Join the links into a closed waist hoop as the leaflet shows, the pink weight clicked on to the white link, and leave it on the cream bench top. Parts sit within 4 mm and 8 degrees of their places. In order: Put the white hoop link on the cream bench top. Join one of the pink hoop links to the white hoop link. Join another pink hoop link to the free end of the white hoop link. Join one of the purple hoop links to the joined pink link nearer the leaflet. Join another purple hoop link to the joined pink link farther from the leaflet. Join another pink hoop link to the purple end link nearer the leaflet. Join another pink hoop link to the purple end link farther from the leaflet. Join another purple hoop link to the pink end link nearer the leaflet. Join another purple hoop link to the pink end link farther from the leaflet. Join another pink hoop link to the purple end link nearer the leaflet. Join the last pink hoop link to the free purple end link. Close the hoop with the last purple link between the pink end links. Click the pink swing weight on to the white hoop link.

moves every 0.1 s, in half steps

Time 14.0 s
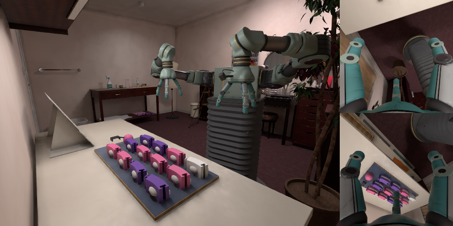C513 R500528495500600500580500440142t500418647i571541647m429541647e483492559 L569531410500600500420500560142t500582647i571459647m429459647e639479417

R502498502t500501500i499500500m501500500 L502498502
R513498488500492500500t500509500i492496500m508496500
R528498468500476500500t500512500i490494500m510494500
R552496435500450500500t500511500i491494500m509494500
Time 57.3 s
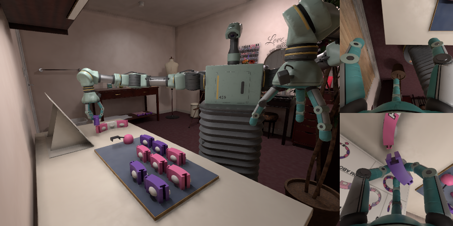C513 R388559492506600501577496436030t500479645i525514647m483510645e448508520 L575531349500600500407500536142t500582647i571459647m429459647e641480373

R479528523502526502500
Rt501507497i476487488m515501495
Rt501505498i478488489m512501496
Rt501503499i481490491m508502497
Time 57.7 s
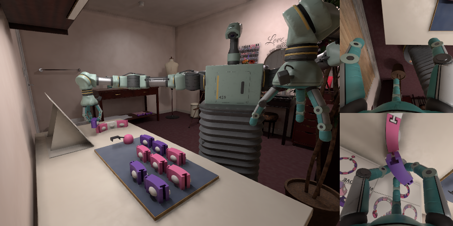C513 R384564496506600501565497424030t500479645i525514647m483510645e447510517 L575531349500600500407500536142t500582647i571459647m429459647e641480373

Rt501503499
Rt501503499
R502502500498506498500t501504499m509502498
R502506498497512494500
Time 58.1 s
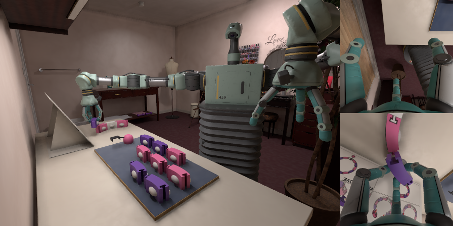C513 R384564496506600501564497423031t500478645i525514647m482510645e447510517 L575531349500600500407500536142t500582647i571459647m429459647e641480373

R501506496497512494500
R504502498t501504498i480489490
hold
hold
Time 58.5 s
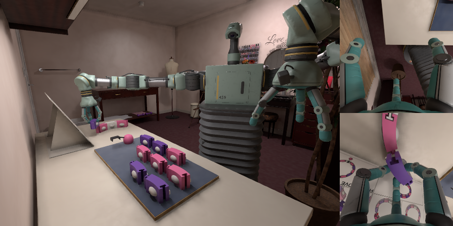C513 R383565495509600500560494420031t500478645i524514647m482510645e447510513 L575531349500600500407500536142t500582647i571459647m429459647e641480373

Rt501504499i481490491m509502497
hold
hold
hold
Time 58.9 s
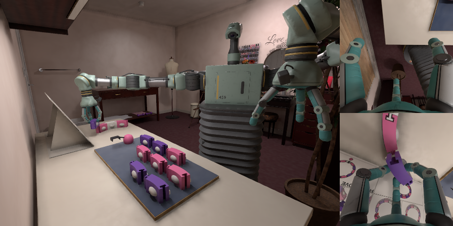C513 R383565496509600500560494420031t500478645i524514647m482510645e447510514 L575531349500600500407500536142t500582647i571459647m429459647e641480373

R506496501
hold
hold
hold
R504496501500498502500
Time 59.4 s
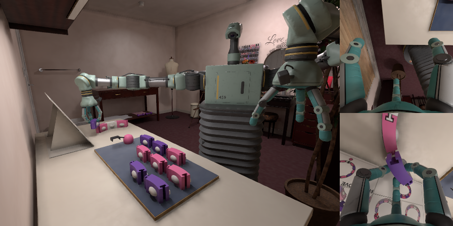C513 R384565496509600500560495420031t500478645i524514647m482510645e447510514 L575531349500600500407500536142t500582647i571459647m429459647e641480373

R504496501500496504500
R504498501
R504500501
R504504501
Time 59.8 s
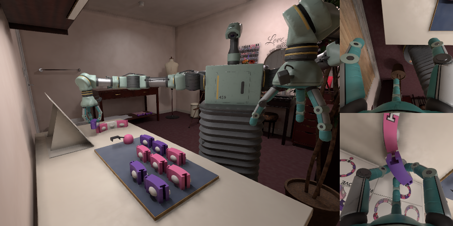C513 R384566496507600500562496421031t500478645i524514647m482510645e447510516 L575531349500600500407500536142t500582647i571459647m429459647e641480373

R504506501
R504508501
R504512501
R504518501
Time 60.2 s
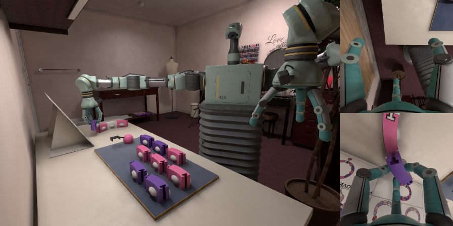C513 R384568496507600500562496421031t500478645i524514647m482510645e447511516 L575531349500600500407500536142t500582647i571459647m429459647e641480373

R504526501
R504530501
R504532501
R504530501
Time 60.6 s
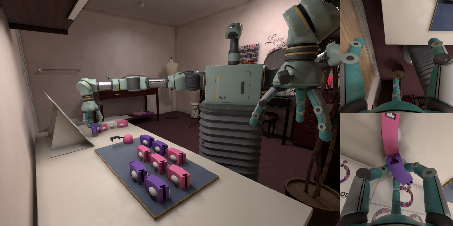C513 R384573496507600500562496421031t500478645i524514647m482510645e447512516 L575531349500600500407500536142t500582647i571459647m429459647e641480373

R504528501
R504520501
R504512501
hold
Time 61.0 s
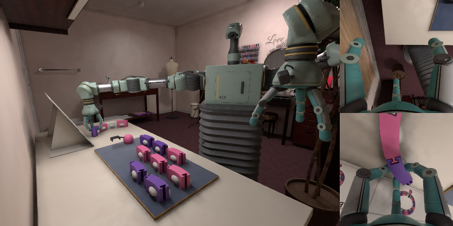C513 R384578496507600500562496421031t500478645i524514647m482510645e447514516 L575531349500600500407500536142t500582647i571459647m429459647e641480373

hold
hold
Rt501503499i485492494m506500498
Rt500501499i495497498m502500499
Rt500499500i501500500m499501500
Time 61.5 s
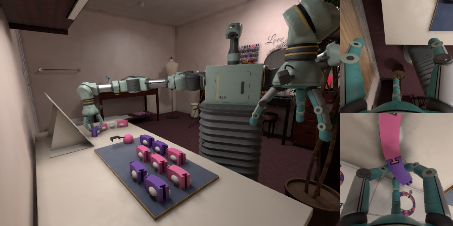C513 R384578496507600500562496421031t500478646i524515647m481510645e447514516 L575531349500600500407500536142t500582647i571459647m429459647e641480373

Rt500498500i502501500m499502500
Rt500497500i502501500m498502500
Rm498502500
R504494501t500496500i503501500m497503500
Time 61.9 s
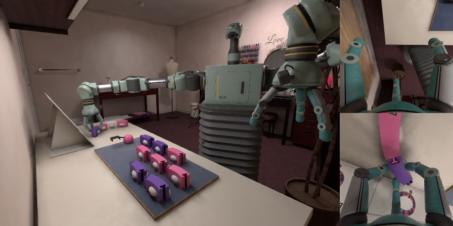C513 R384578496507600500562496421037t500475645i527516647m479511645e447514516 L575531349500600500407500536142t500582647i571459647m429459647e641480373

Rt500495501m494504501
R504492501t500494501m494504501
R504488500t500492501i503502499m492505501
R504482500t500495500i500501499m495503500
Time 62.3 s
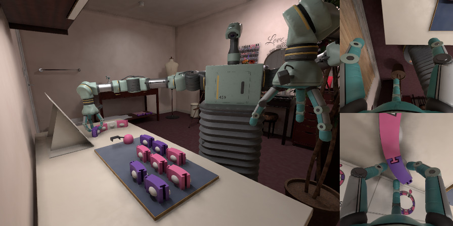C513 R384577496507600500561496421050t500467646i530517647m472516646e447514516 L575531349500600500407500536142t500582647i571459647m429459647e641480373

R504466501t500491500i505503499m492505500
R508450499500498502500t500494500
R527438489500490502500i504502500
R551436476500480502500
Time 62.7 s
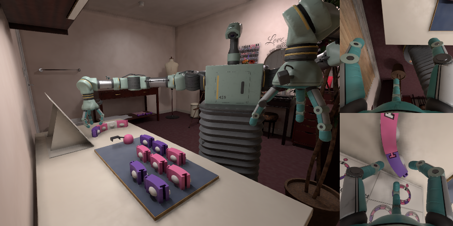C513 R386569494506600500564496423062t500461646i534520646m466520646e448511519 L575531349500600500407500536142t500582647i571459647m429459647e641480373

R580450460500466502500
R599466450498456500500
R617482439498444500500
R629490432498434500500
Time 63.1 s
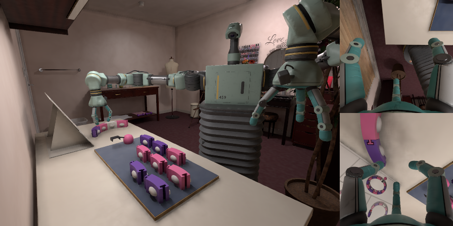C513 R402563485504600502583497444063t500461646i534520646m466520646e451506531 L576531349500600500407500536142t500582647i571459647m429459647e641480373

R636496427498426500500
R638498427498422500500
R638498427498420500500
R638498427496416500500
